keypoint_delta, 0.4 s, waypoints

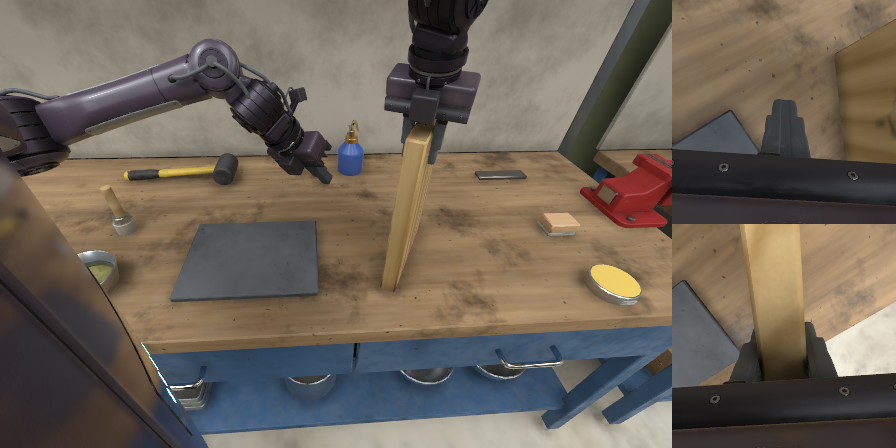R 135 226 446, 8 98 17, 91 0 -40, 30. L -16 348 565, 51 80 31, 79 -29 -54, 0. Camera 502, 1 64 77, 100 -2 0

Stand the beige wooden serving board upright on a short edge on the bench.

R501503501463500517536500485 L500500501
